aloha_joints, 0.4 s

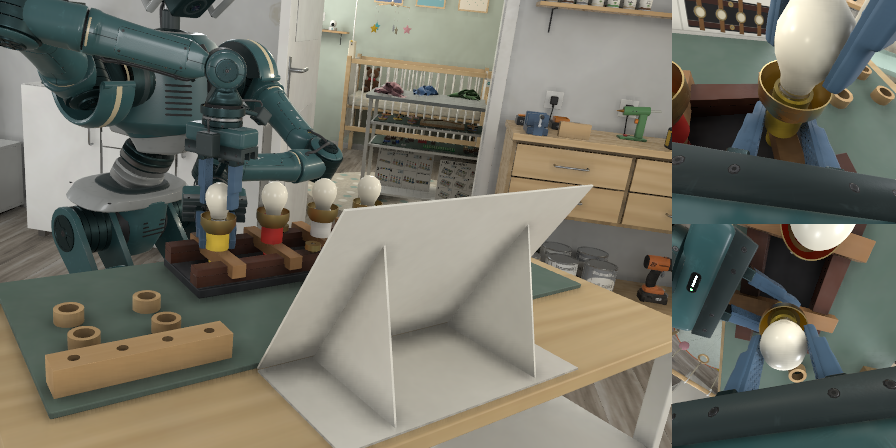R joints 127 50 -124 110 -70 79 133, 428 -240 148, 1 0 -100, 99 13 1, 43. L joints 61 -4 -92 98 -2 -65 74, 424 -236 75, 70 -60 -38, -65 -76 1, 37. Torso joints 315. Base. Camera 1149 -979 444, -53 80 -30, 81 57 10
[1.066, -0.072, -1.601, 1.708, -0.030, -1.136, 1.298, 0.33, 2.216, 0.877, -2.167, 1.920, -1.224, 1.372, 2.323, 0.39, 0.315, 0.000, 0.000, 0.000]

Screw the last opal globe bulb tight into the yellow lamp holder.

[1.066, -0.073, -1.602, 1.707, -0.029, -1.138, 1.296, 0.24, 2.258, 0.854, -2.225, 1.920, -1.199, 1.341, 2.921, 0.30, 0.315, 0.000, 0.000, 0.000]
